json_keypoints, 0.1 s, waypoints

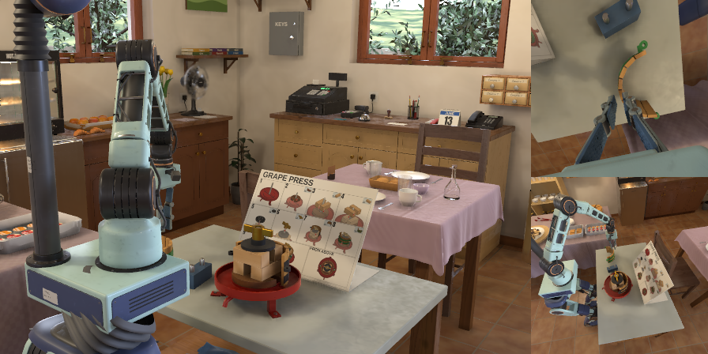R 433 326 129, 1 0 -100, -100 0 -1, 16. Base. Camera -727 -914 674, 78 58 -23, 60 -80 1
{"arm": {"points": [432.3, 325.9, 248.6, 451.0, 325.5, 128.7, 414.8, 325.6, 128.5]}, "base": [0.0, 0.0, 0.000]}

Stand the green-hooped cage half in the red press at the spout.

{"arm": {"points": [430.6, 326.2, 231.6, 453.5, 325.3, 111.5, 406.4, 325.5, 111.7]}, "base": [0.3, 0.7, -0.001]}
